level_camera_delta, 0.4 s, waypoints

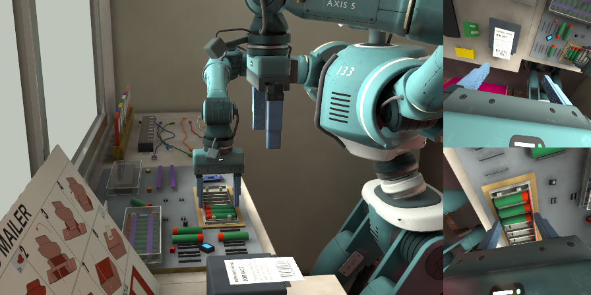R -8 441 1106, 0 100 0, -99 0 -11, 70. L 70 200 802, 0 100 0, -11 0 99, 110. Base. Camera 485, 0 27 96, 100 0 0

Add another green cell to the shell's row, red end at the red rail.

R500479506500501500500
